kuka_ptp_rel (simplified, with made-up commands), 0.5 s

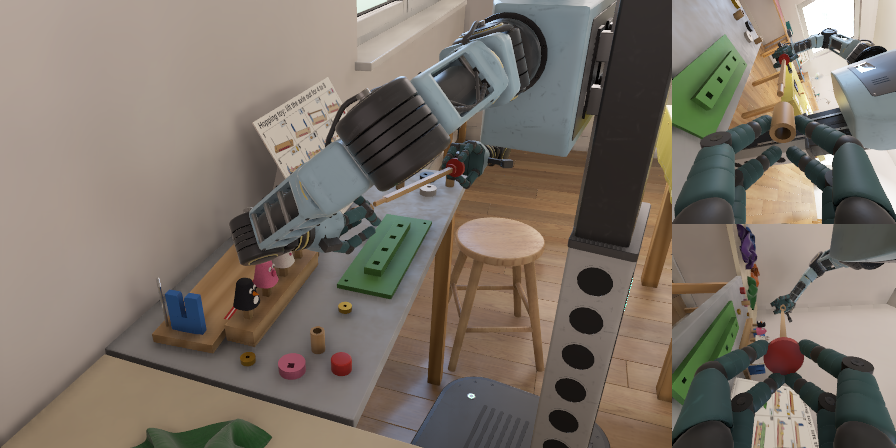R joints 50 72 -122 111 22 60 7, 233 -114 147, 12 98 13, 0 -14 99, 28, tips 19 -22 130, 19 22 130, -19 5 130, -19 -3 131. L joints 71 92 -113 103 -22 84 -151, 245 276 190, -30 -93 -22, -41 -8 91, 18, tips 19 16 130, 19 -18 131, -19 -10 129, -19 10 128. Torso joints 726. Base. Camera -159 1012 631, 47 -75 -47, -85 -52 -3

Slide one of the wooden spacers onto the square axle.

R: GRIP(12.8)
L: PTP_REL {A1 -1.45, A2 -2.89, A3 -0.54, A4 2.04, A5 1.62, A6 -5.05, A7 -0.90}
L: GRIP(3.9)
